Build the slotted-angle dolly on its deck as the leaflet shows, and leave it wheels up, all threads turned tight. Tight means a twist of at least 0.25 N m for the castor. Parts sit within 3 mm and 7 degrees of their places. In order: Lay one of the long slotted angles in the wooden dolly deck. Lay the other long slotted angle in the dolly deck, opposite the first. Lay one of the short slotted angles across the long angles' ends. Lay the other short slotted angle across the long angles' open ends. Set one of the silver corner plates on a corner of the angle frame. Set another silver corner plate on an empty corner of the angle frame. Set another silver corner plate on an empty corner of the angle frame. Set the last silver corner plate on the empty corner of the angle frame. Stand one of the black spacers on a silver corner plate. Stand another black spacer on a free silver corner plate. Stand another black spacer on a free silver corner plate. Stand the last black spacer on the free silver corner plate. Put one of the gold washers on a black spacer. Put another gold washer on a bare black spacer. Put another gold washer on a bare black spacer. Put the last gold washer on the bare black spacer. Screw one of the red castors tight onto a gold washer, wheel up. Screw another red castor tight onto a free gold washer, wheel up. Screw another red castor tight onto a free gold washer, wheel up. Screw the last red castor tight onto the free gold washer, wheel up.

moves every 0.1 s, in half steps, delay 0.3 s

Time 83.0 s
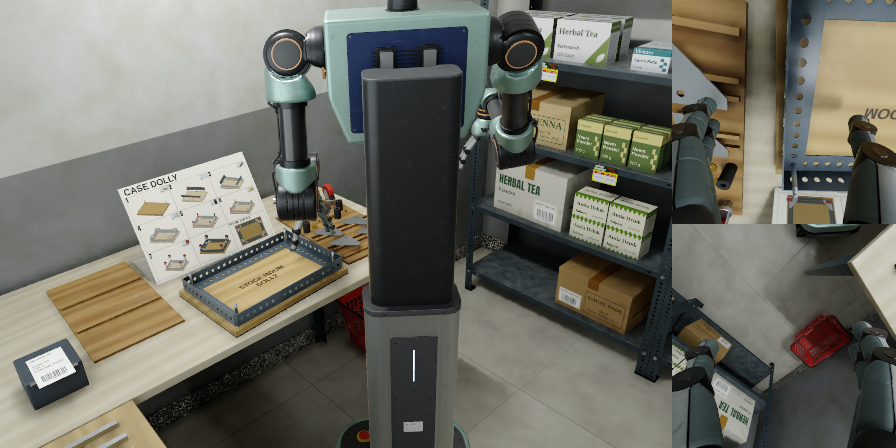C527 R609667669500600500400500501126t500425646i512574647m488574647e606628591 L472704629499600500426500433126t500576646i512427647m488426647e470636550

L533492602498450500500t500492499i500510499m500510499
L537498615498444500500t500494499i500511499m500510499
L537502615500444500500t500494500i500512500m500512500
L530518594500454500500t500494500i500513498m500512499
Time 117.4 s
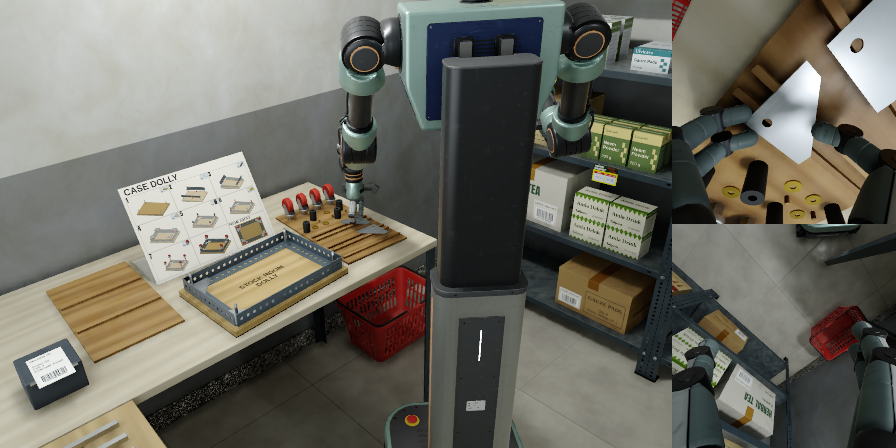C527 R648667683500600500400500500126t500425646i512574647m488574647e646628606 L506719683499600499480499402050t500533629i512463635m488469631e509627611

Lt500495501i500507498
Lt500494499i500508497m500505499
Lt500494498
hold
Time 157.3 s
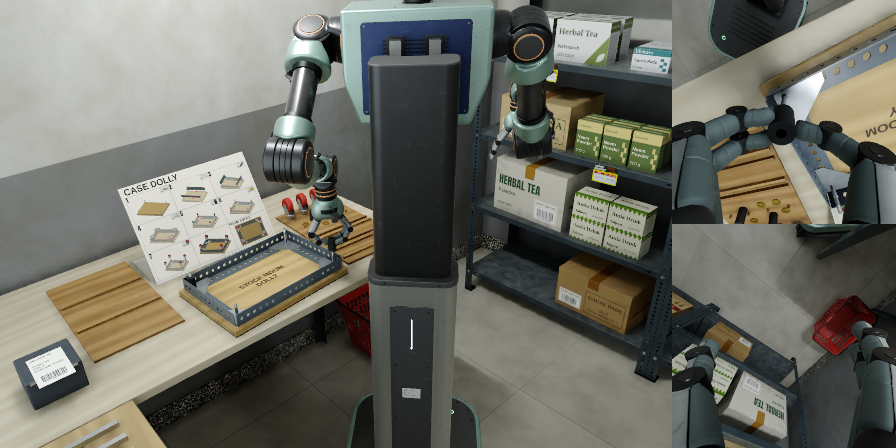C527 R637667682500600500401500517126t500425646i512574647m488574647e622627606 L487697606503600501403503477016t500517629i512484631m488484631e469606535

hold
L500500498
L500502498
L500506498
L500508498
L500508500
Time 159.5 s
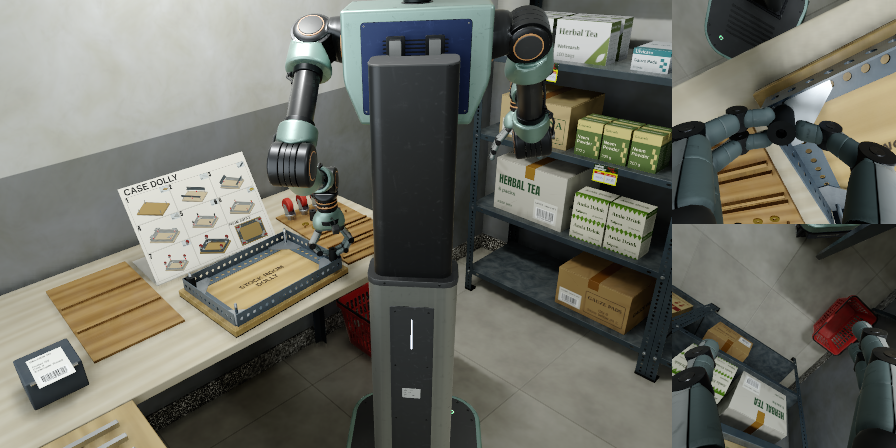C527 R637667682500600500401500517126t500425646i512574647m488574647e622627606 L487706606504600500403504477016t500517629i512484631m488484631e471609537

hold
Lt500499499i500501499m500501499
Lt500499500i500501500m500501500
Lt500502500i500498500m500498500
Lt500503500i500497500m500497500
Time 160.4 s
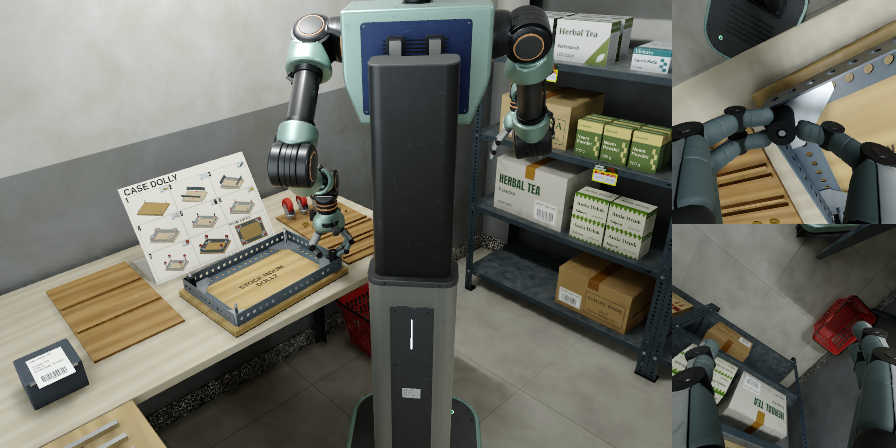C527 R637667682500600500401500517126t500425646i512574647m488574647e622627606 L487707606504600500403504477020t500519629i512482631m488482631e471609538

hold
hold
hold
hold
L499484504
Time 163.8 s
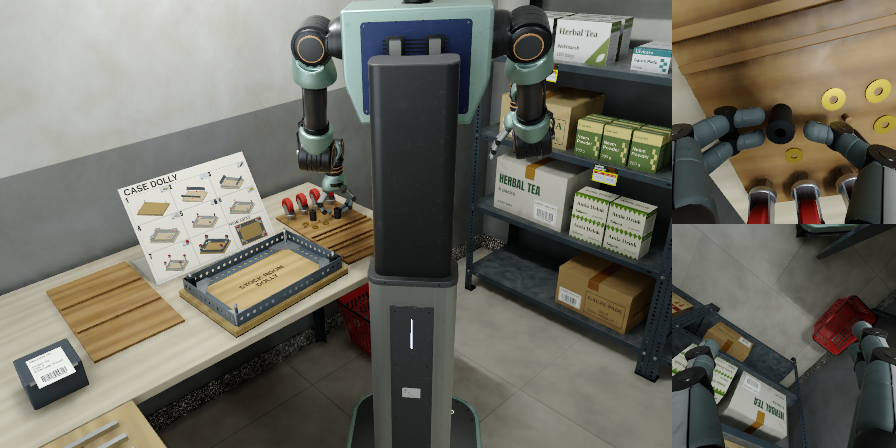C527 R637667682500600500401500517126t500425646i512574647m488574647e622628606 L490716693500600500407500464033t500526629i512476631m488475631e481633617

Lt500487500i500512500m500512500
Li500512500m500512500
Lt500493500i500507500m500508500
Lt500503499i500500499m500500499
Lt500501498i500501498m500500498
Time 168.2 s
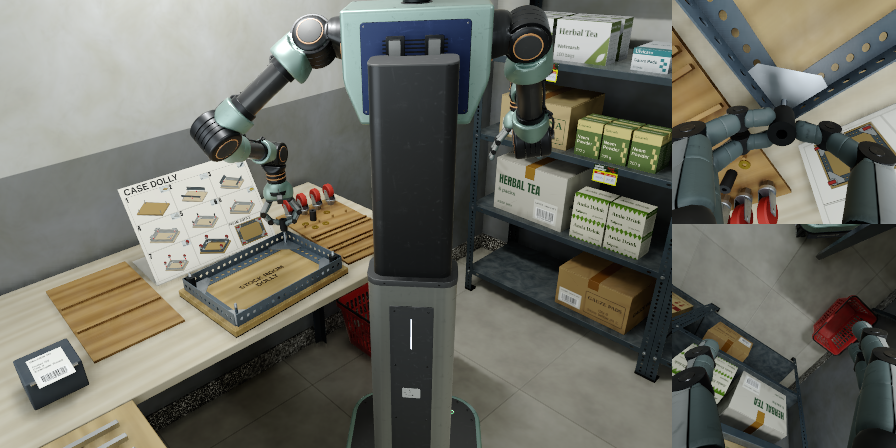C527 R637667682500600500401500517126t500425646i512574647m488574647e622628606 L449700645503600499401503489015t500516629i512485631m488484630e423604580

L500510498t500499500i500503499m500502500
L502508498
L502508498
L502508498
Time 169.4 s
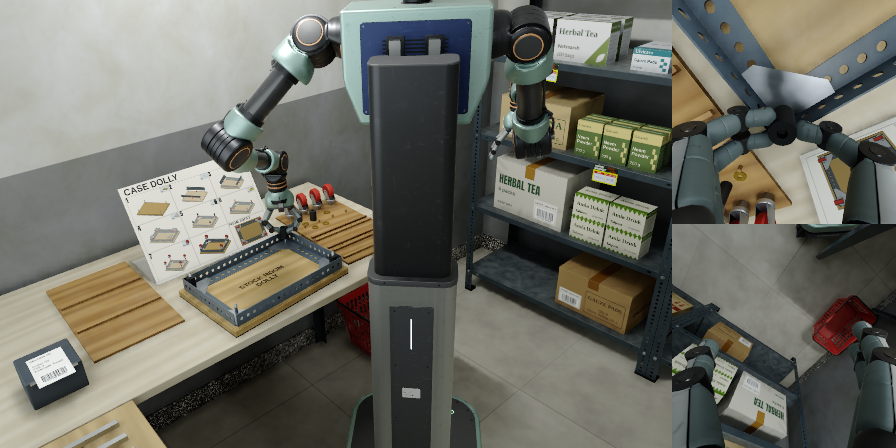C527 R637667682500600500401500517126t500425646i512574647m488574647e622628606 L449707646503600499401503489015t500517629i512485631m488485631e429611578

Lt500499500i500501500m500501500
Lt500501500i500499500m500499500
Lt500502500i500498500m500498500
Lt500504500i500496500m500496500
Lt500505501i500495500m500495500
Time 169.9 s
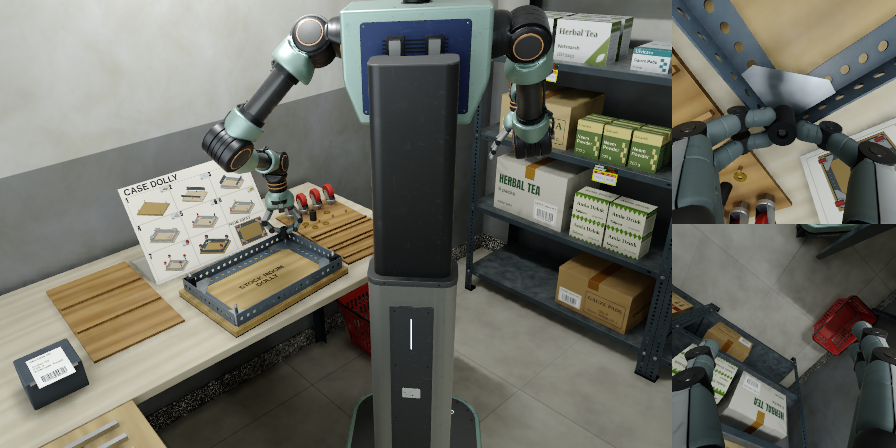C527 R637667682500600500401500517126t500425646i512574647m488574647e622628606 L449707646503600499401503489015t500517629i512485631m488485631e429611578

L500500498t500507501i500492500m500492500
Lt500505500
hold
hold
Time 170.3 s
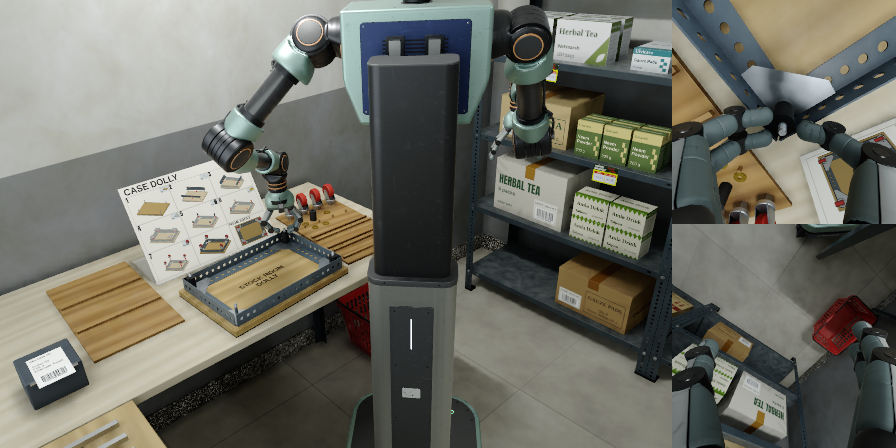C527 R637667682500600500401500517126t500425646i512574647m488574647e622628606 L449707645503600499401503489022t500521629i512482631m488481631e429611578

hold
hold
L502492498
L503472504
L507456515500498500500
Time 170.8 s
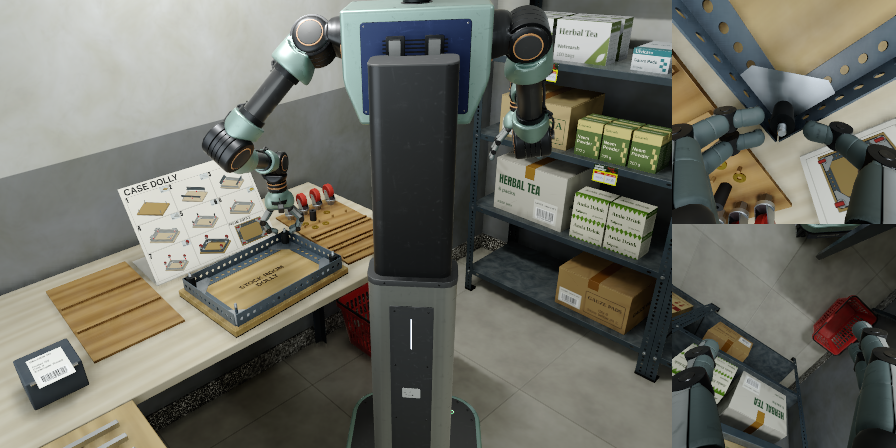C527 R637667682500600500401500517126t500425646i512574647m488574647e622628606 L449707645503600499401503489033t500526629i512475631m488475631e429611578

L521468547502492502500
L537492581500486502500
L547506601500482502500
L550508605500484502500
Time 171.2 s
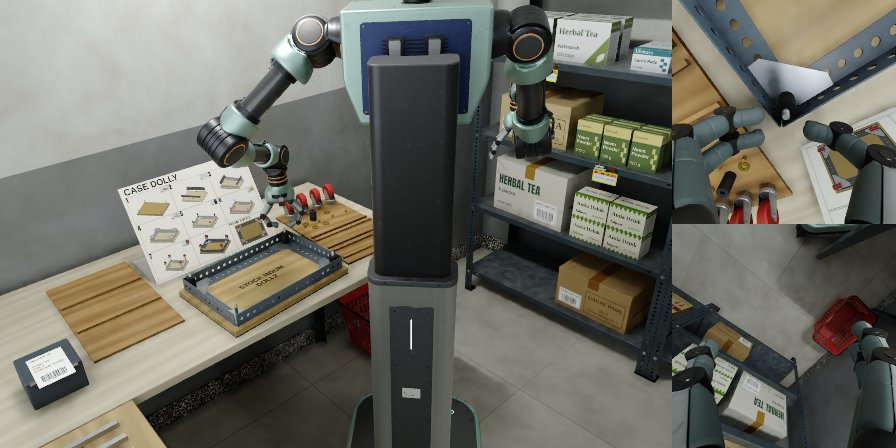C527 R637667682500600500401500517126t500425646i512574647m488574647e622628606 L450701648503600499401503488034t500526629i512475631m488475631e426608580

L550508605500484502500
L548508605502482502500
L544508598503484504500
L538510583501486504500
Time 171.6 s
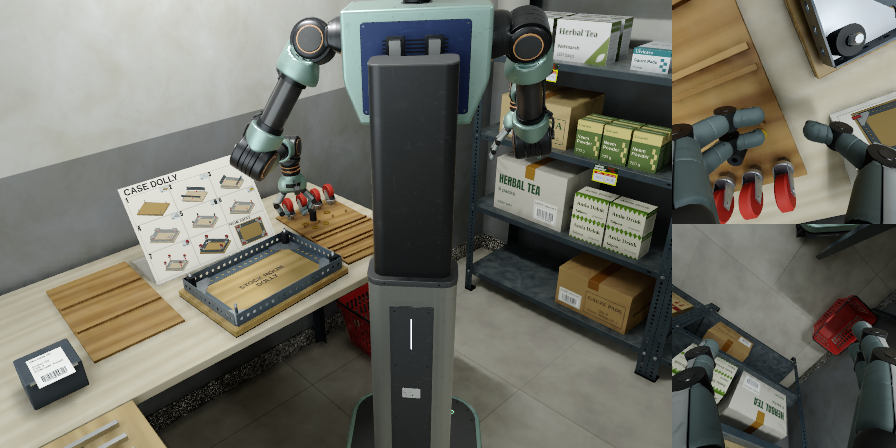C527 R637667682500600500401500517126t500425646i512574647m488574647e622628606 L459703669502600500403502476034t500526629i512475631m488475631e442623591

L527514558500490502500
L513518528
L504512509502498500500
hold
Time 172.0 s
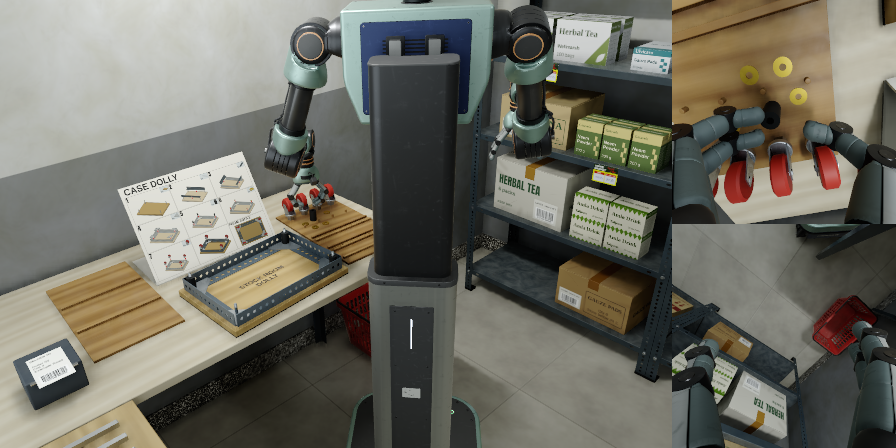C527 R637667682500600500401500517126t500425646i512574647m488574647e622628606 L468705689500600500406500465034t500526629i512475631m488475631e459631609

hold
hold
L502518498
L502538498
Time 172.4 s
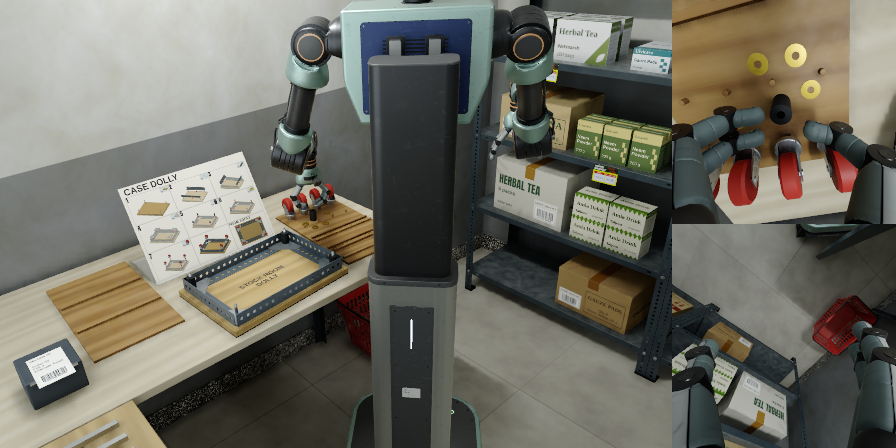C527 R637667682500600500401500517126t500425646i512574647m488574647e622628606 L469707692500600500407500464034t500526629i512475631m488475631e463631614

L502538498
L500528498
L500514498
L500504498
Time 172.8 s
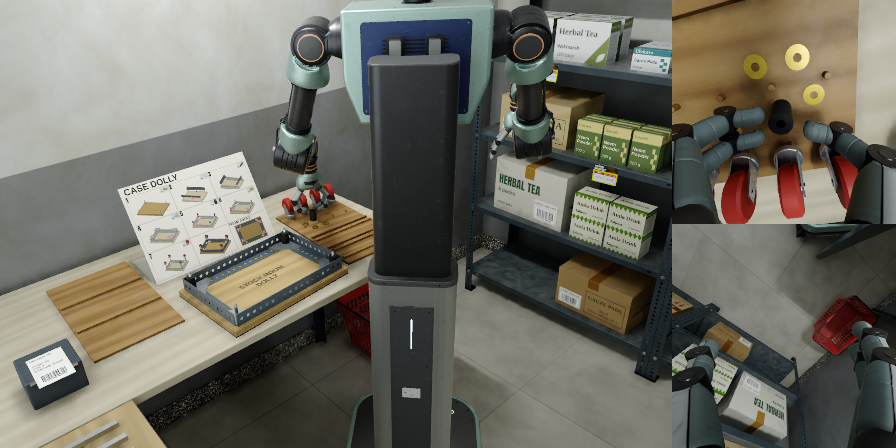C527 R637667682500600500401500517126t500425646i512574647m488574647e622628606 L469713692500600500407500464034t500526629i512475631m488475631e464631615

hold
hold
Lt500495500i500505500m500505500
Lt500487500i500512500m500513500
Li500512500
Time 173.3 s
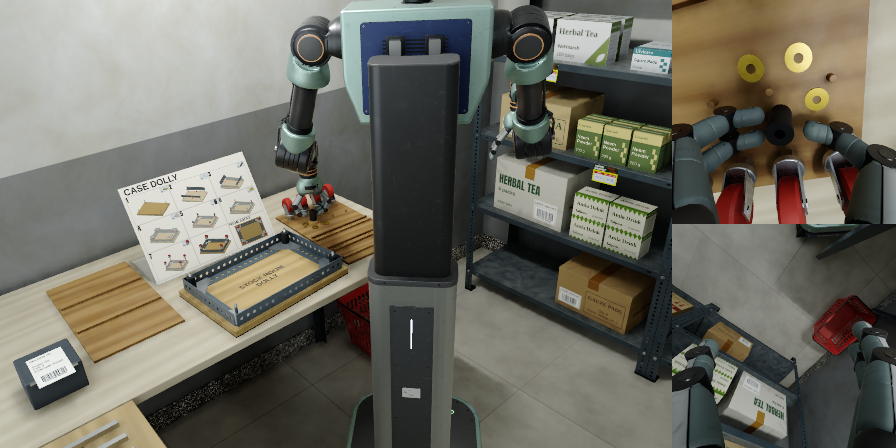C527 R637667682500600500401500517126t500425646i512574647m488574647e622628606 L469716692500600500407500464034t500526629i512475631m488475631e466631616

Lt500496500i500505499m500505499
Lt500502498m500500498
Lt500501497i500501497m500501497
L501494496i500501499
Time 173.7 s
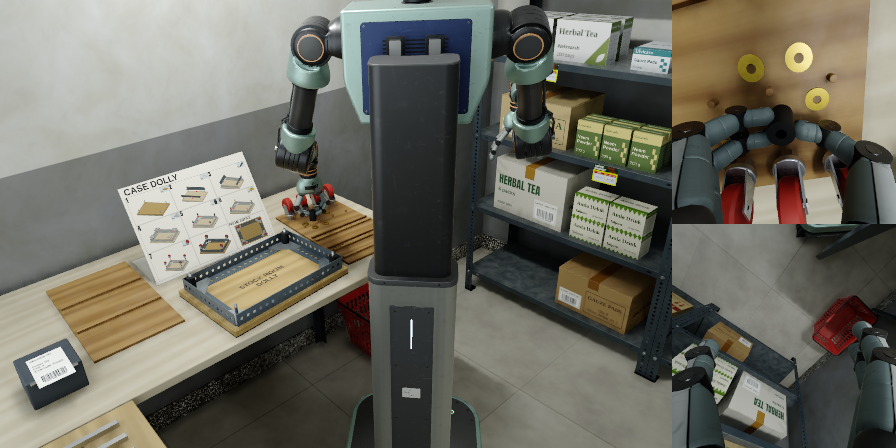C527 R637667682500600500401500517126t500425646i512574647m488574647e622628606 L469716692500600500407500464015t500516630i512484632m488484632e466631616

L503480483t500497499i500502499m500502499
L505464462500502500500m500502500
L509458429500506500500
L516460399500506500500i500502500
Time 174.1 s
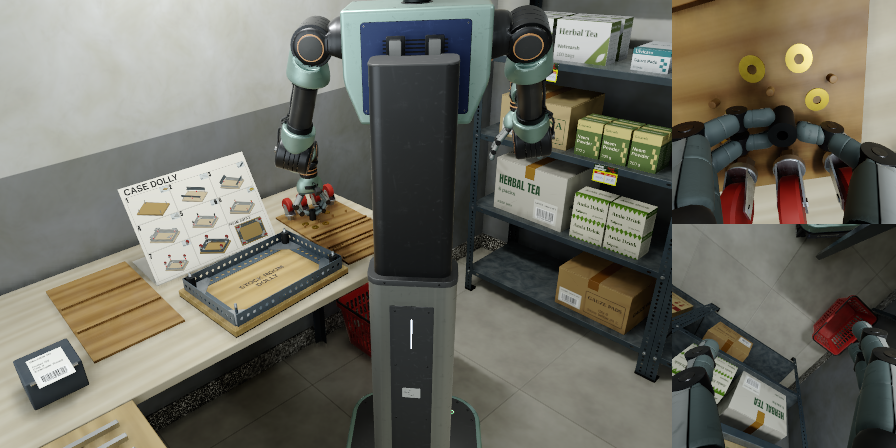C527 R637667682500600500401500517126t500425646i512574647m488574647e622628606 L469715691500600500407500464017t500518628i512484630m488484630e466631616

L519462381500508500500i500503500m500503500
L520462376500508500500m500503499
L520462378500508500500t500497500i500503499
L523462380498508500500m500503499
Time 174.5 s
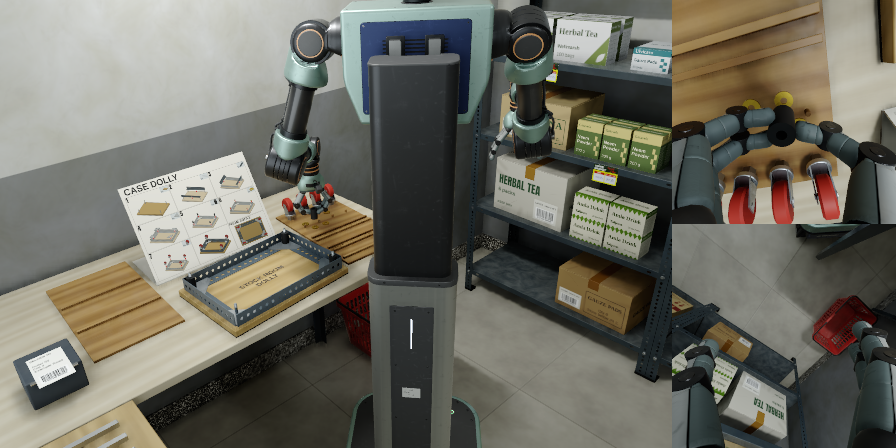C527 R637667682500600500401500517126t500425646i512574647m488574647e622628606 L472707675500600501405500467016t500517628i512484630m488484630e461632601

L520466390498508500500
L518470397500506498500t500497499
L512476421500504498500
L508482444500504500500
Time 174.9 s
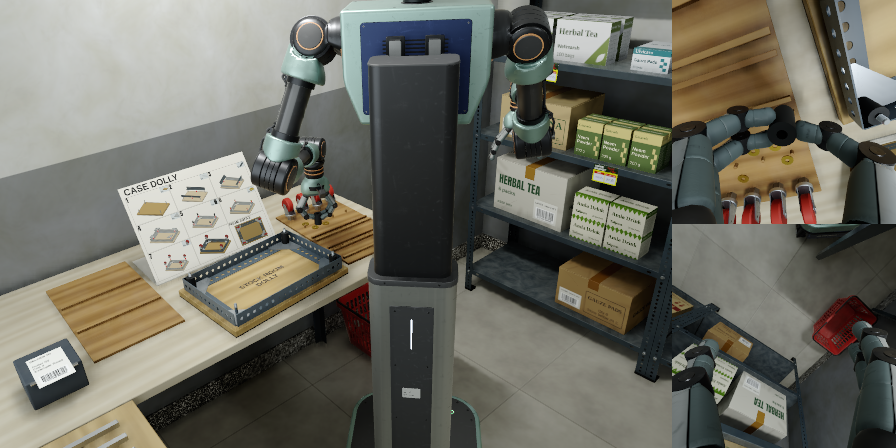C527 R637667682500600500401500517126t500425646i512574647m488574647e622628606 L476699650499600501404500473015t500517629i512485631m488485631e456628577

L505490473
hold
hold
hold
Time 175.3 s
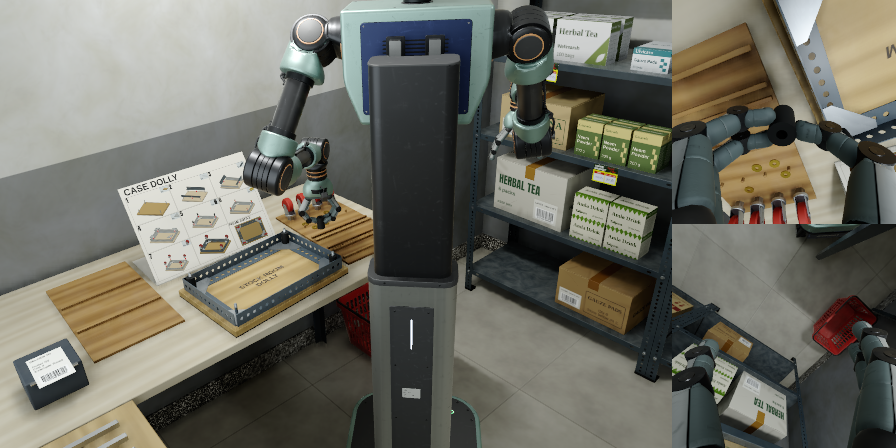C527 R637667682500600500401500517126t500425646i512574647m488574647e622628606 L479695635500600501403500476015t500517629i512485631m488485631e454621561

B500500501
B499503506
B498508517
B497514531
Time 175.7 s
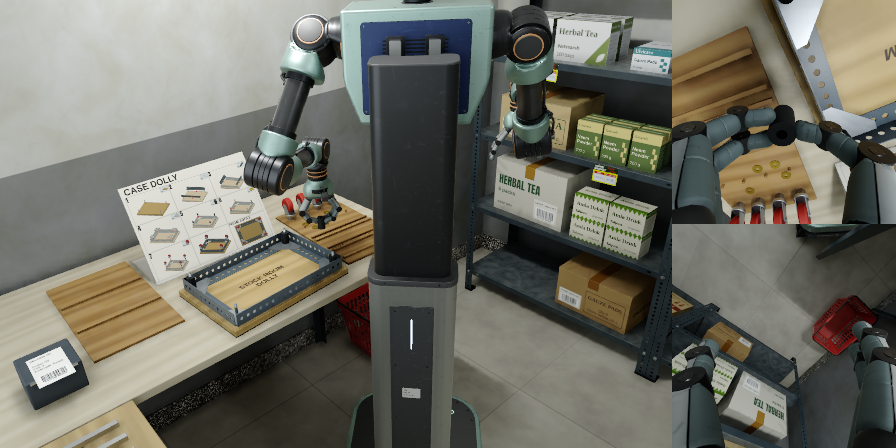C527 R637667682500600500401500517126t500425646i512574647m488574647e622627606 L479694635500600501403500477015t500517629i512485631m488485631e455621560

B495520543
B493525554
B492529563
B491532570
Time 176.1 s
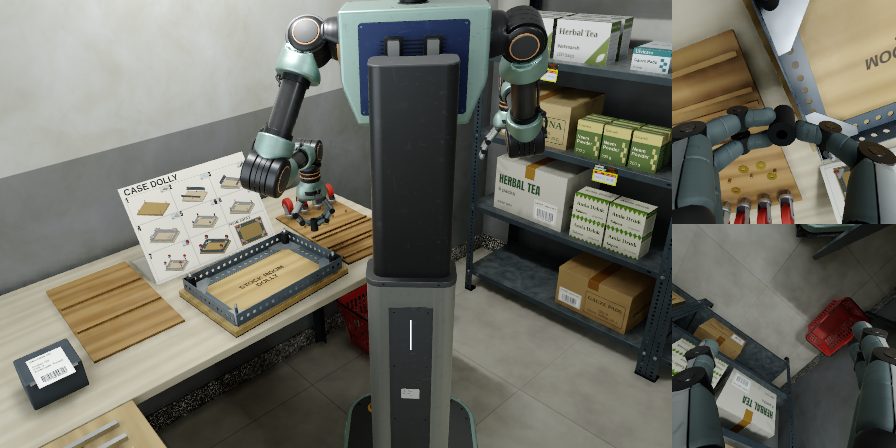C527 R623668689500600500400500509126t500425646i512574647m488574647e614628612 L469694629499600501405500469015t500517629i512485631m488485631e450621553

B490533573
B489534577
B489536581
B490535577
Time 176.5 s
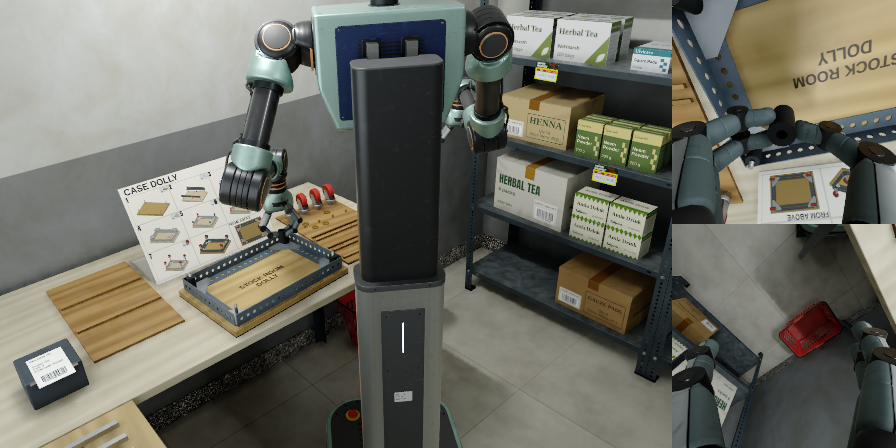C527 R589667700500600500400500492126t500425646i512574647m488574647e597628621 L447695615500600501412500453015t500517629i512485631m488485631e443621539

B490532572
B491530568
B492527561
B494523550
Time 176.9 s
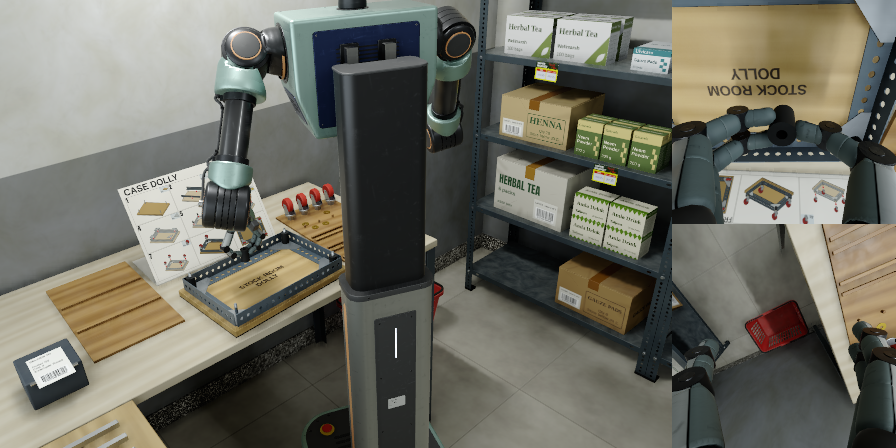C527 R542667704500600500405500469126t500425646i512574647m488574647e568628630 L424695590500600501425500434015t500517629i512485631m488485631e437621515

B495518540
B497512528
B498507516
hold
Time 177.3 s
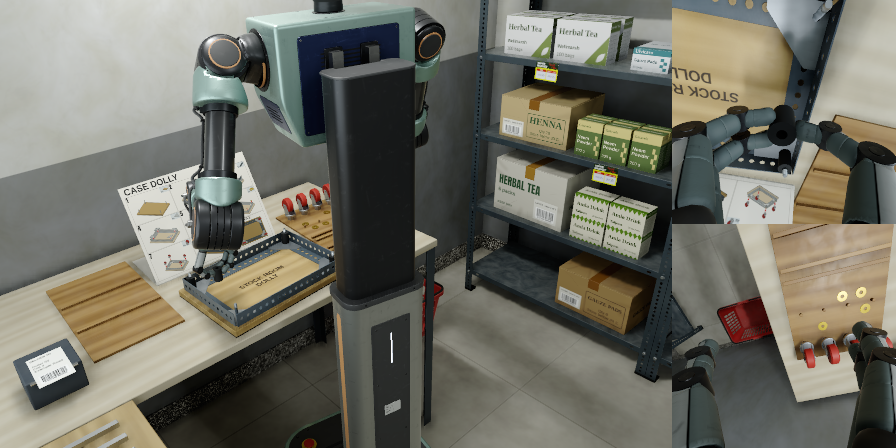C527 R508667701500600500411500454126t500425646i512574647m488574647e544628632 L410695568500600501437500422015t500517629i512485631m488485631e437621495

hold
hold
hold
hold
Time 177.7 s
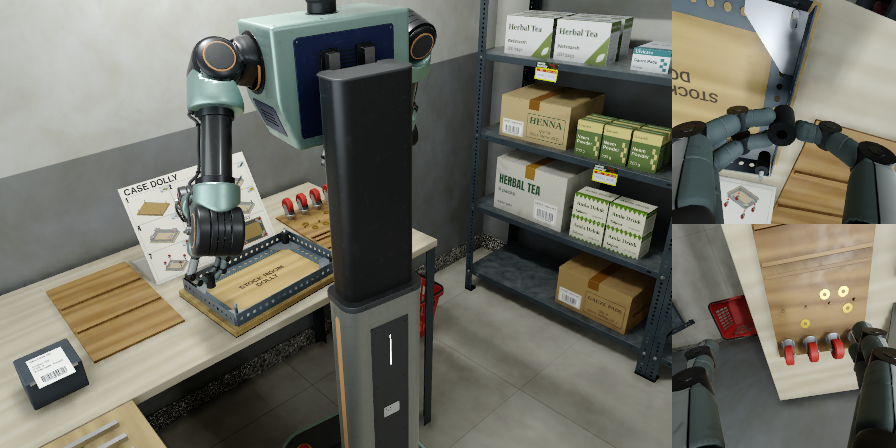C527 R500667699500600500413500450126t500425646i512574647m488574647e537627632 L408695562500600501440500420015t500517629i512485631m488485631e437621489

L499500496
hold
hold
hold
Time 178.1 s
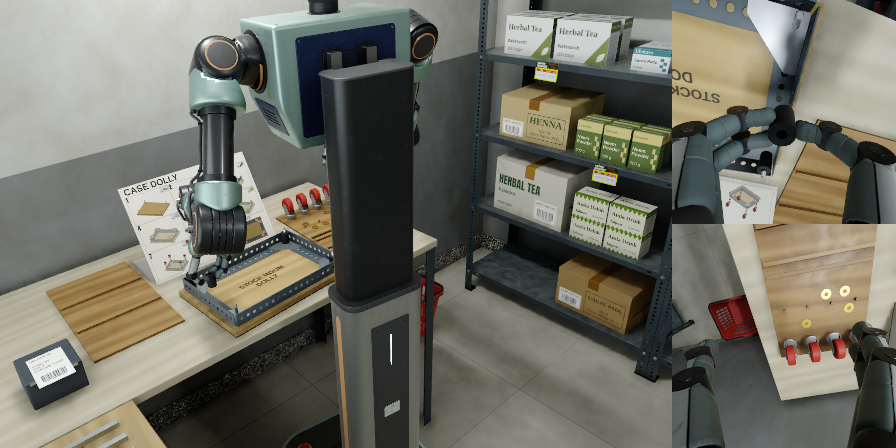C527 R500667700500600500413500450126t500425646i512574647m488574647e537628632 L408694563499600500440500420015t500517629i512485631m488485631e437621490

L521498480500502500500
L542498462500506500500
L554498449500506500500
L556498449500506500500
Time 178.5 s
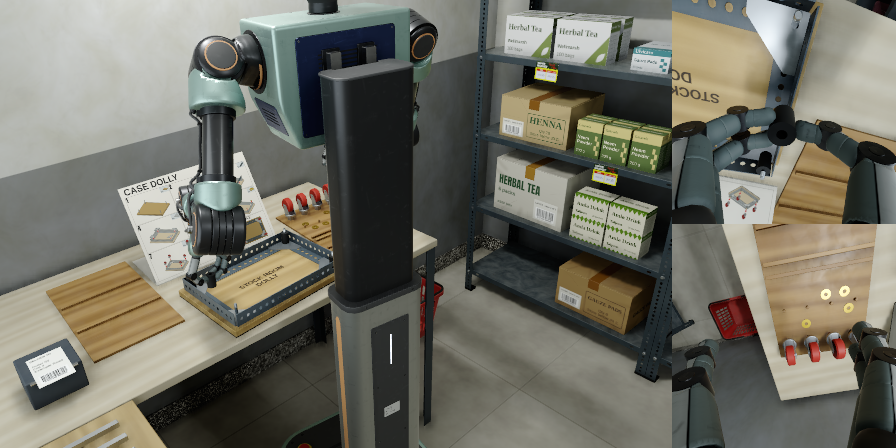C527 R500667700500600500413500450126t500425646i512574647m488574647e537628632 L410695561500600500440500420015t500517629i512485631m488485631e439620488

L543504459
L526508477500504500500
L510506490
hold
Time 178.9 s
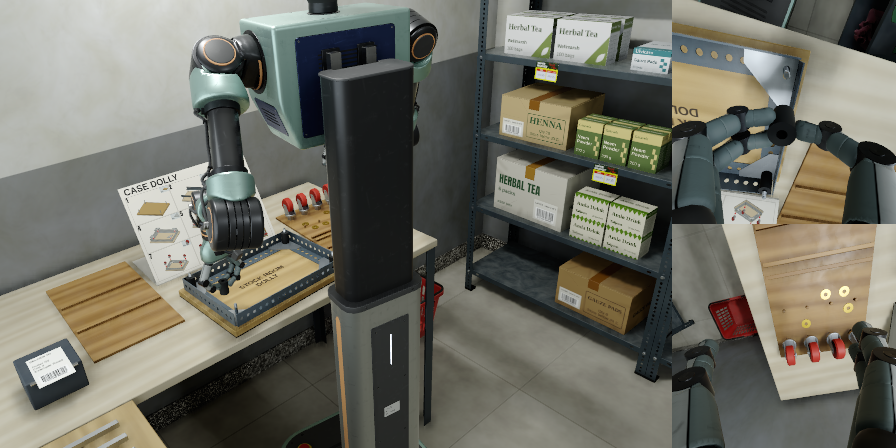C527 R500667699500600500413500450126t500425646i512574647m488574647e537628632 L419695552500600500437500423015t500517629i512485631m488485631e447615482

L500500498
hold
L503500495
L510502490502500498500
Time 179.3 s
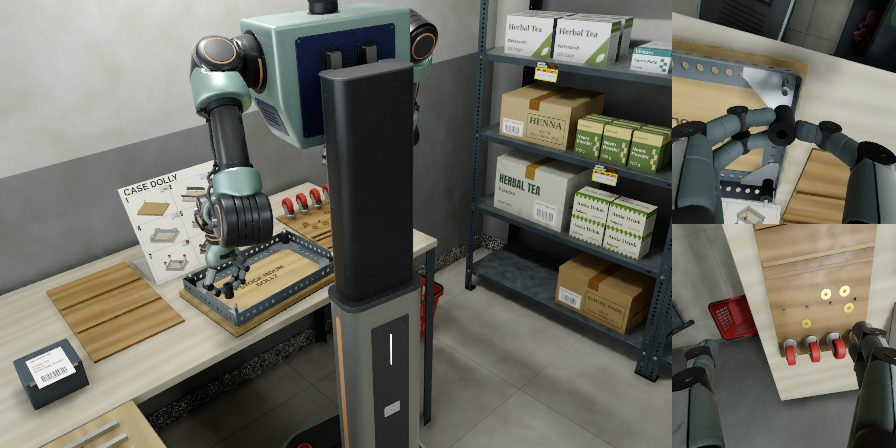C527 R500667700500600500413500450126t500425646i512574647m488574647e537627632 L421696551500600500435500424015t500517629i512485631m488485631e452613481

L519504482503500495500
L519504480
L515502483502500498500
L508504490
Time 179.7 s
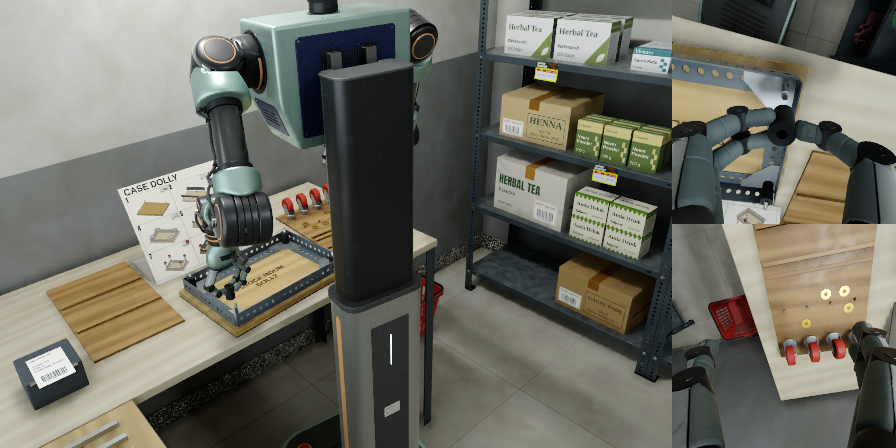C527 R500667700500600500413500450126t500425646i512574647m488574647e537627632 L423696550501600501436501424015t500517629i512485631m488485631e452612480

L504506497502500500500
hold
hold
hold
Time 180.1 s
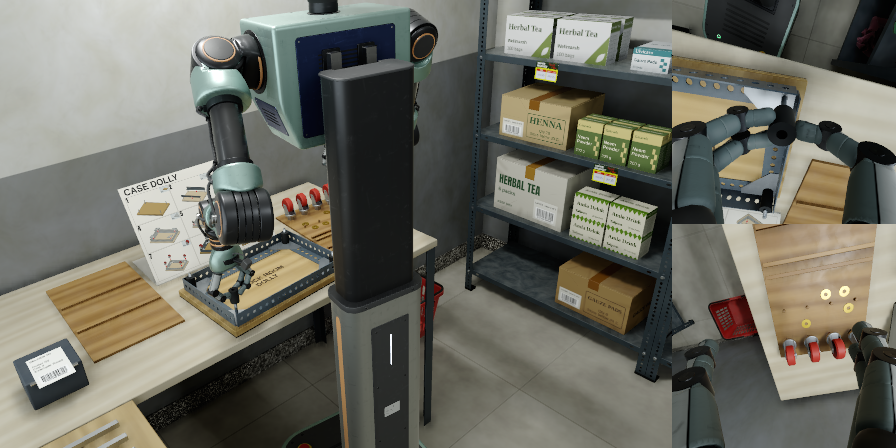C527 R500667700500600500413500450126t500425646i512574647m488574647e537627632 L425697547502600502436503424015t500517629i512485631m488485631e453609478

L500500498
L500502498
L498504500
L500508500
L500510498
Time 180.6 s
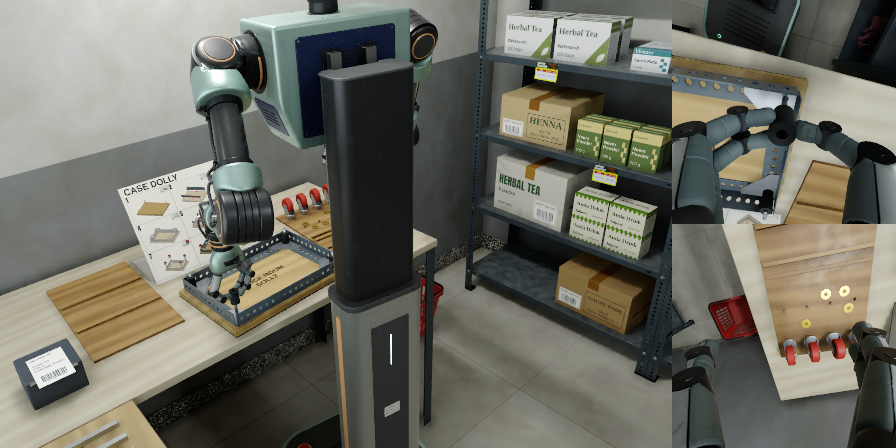C527 R500667700500600500413500450126t500425646i512574647m488574647e537627632 L425698547502600502436503424015t500517629i512485631m488485631e453609478

L502510498
L502508498
L502508498
L502510498
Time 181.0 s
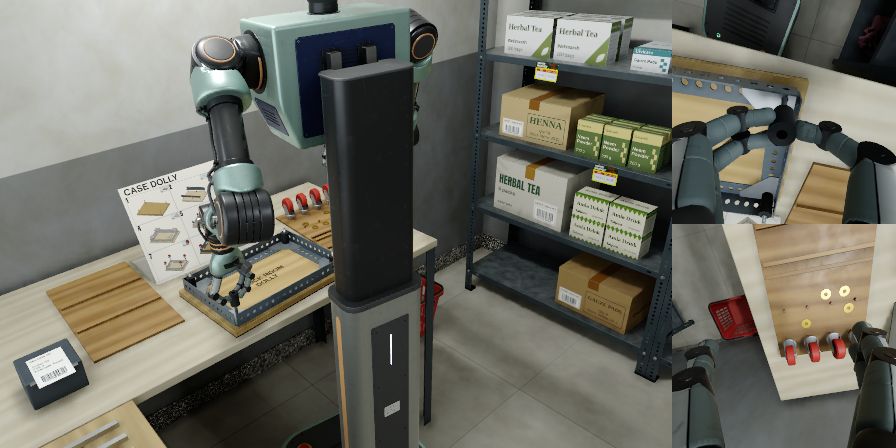C527 R500667700500600500413500450126t500425646i512574647m488574647e537627632 L425700547502600502436503424015t500517629i512485631m488485631e453610479

L502510498
L500508500
L500508500
L500510498
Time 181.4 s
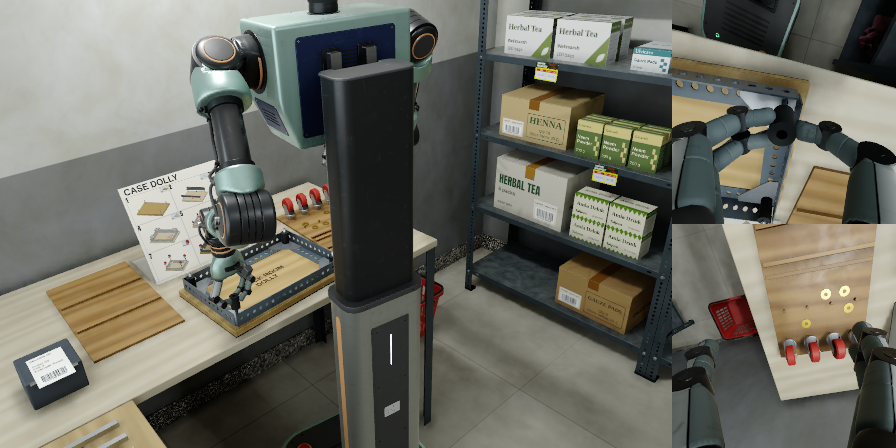C527 R500667700500600500413500450126t500425646i512574647m488574647e537627632 L425702547502600502436503424015t500517629i512485631m488485631e453611480

L502510498
L502508498i500504498
L502508498
L500510498
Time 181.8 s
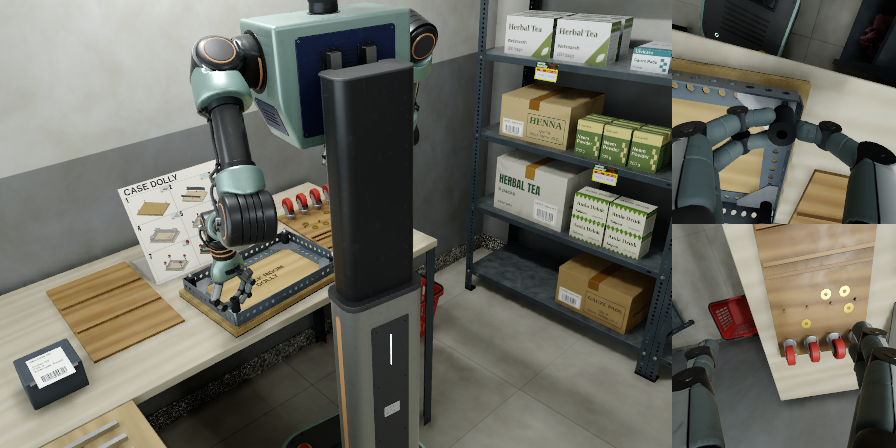C527 R500667700500600500413500450126t500425646i512574647m488574647e537627632 L425704547502600502436503424015t500517629i512485631m488485631e454611480

L500510500
L500506500
L502502498
hold
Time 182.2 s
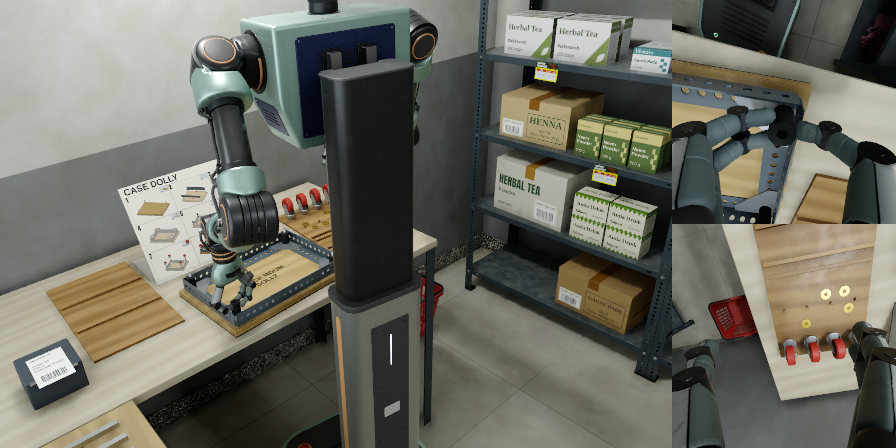C527 R500667700500600500413500450126t500425646i512574647m488574647e537627632 L425707547502600502436503424015t500517629i512485631m488485631e454613482

hold
Lt500499499i500502499m500502499
Lt500499500i500501500m500501500
Lt500502500i500498500m500498500
Lt500503500i500497500m500497500
Lt500504501i500495500m500495500
